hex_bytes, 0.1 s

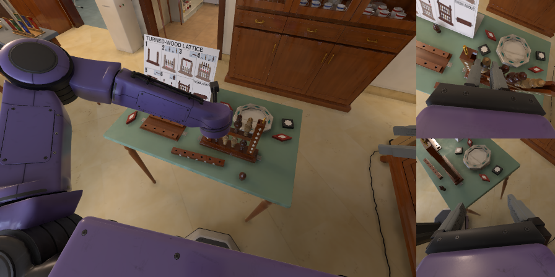R 532 410 274, -44 71 55, 79 0 62, 94. L 38 470 428, 11 69 72, 99 1 -16, 24. Base. Camera 696, 0 83 56, 100 0 0

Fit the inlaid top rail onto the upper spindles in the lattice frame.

8008008008008008000007C57F37B1798803862BF3800800800
